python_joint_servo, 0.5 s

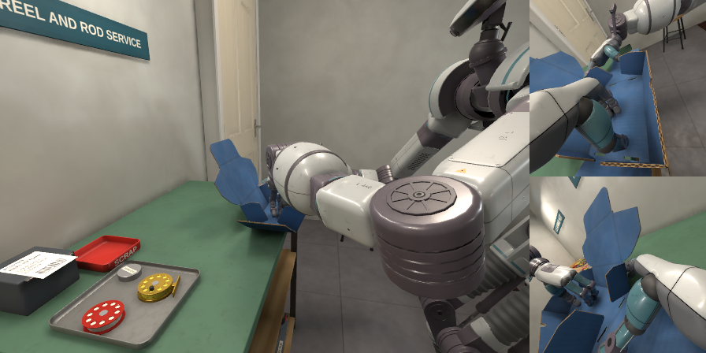R joints 46 33 -16 94 99 -59 7, 700 -124 849, -27 87 -41, 94 33 7, 119, tips 22 -30 142, 30 146 143, 6 146 144. L joints 89 44 -73 109 73 -57 -6, 663 33 843, 0 1 -100, -40 92 1, 50, tips 21 -21 153, 30 -91 154, 6 -91 154. Torso joints 424. Base. Camera 518 856 1211, 23 -94 -27, -97 -23 -1
right.servo_j([0.807, 0.579, -0.287, 1.645, 1.722, -1.032, 0.127])
right.gripper.move(0.119)
right.move_thumb(0.022, -0.030, 0.142)
right.move_index(0.030, 0.146, 0.143)
right.move_middle(0.006, 0.146, 0.144)
left.servo_j([1.548, 0.768, -1.267, 1.910, 1.267, -0.989, -0.107])
left.gripper.move(0.050)
left.move_thumb(0.021, -0.021, 0.153)
left.move_index(0.030, -0.091, 0.154)
left.move_middle(0.006, -0.091, 0.154)
torso.move(0.424)
base.move(0.000, 0.000, 0.000)

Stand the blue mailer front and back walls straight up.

right.servo_j([0.624, 0.572, -0.237, 1.843, 1.561, -0.781, 0.247])
right.move_thumb(0.021, -0.030, 0.142)
left.servo_j([1.521, 0.770, -1.276, 1.893, 1.258, -0.956, -0.130])
left.gripper.move(0.035)
left.move_thumb(0.021, -0.026, 0.153)
left.move_index(0.030, -0.090, 0.154)
left.move_middle(0.006, -0.092, 0.154)
torso.move(0.423)
